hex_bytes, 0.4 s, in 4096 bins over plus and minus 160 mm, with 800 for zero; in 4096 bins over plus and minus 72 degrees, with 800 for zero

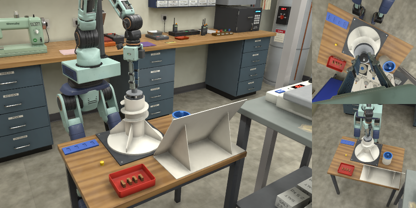R -99 427 1216, 0 100 0, 33 0 95, 28. Base. Camera 737, 1 40 92, 100 -1 0

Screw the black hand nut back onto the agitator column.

80180280780380B98AFFF800800800
